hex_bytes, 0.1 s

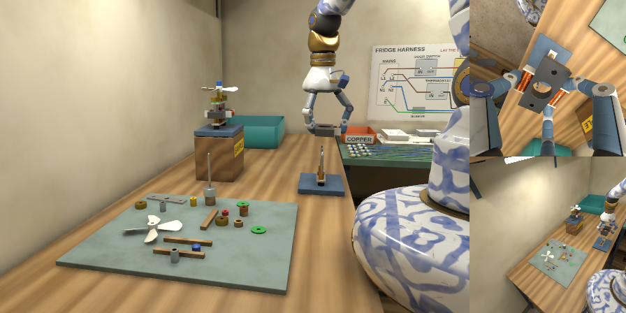R 211 135 845, 0 100 0, -97 0 23, 62, tips 0 -54 146, 27 17 141, -28 16 144. Base. Camera 290, 0 24 97, 100 1 0

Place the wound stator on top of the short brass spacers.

80480381F8057F4800AA7800800800800800800800800800800800800
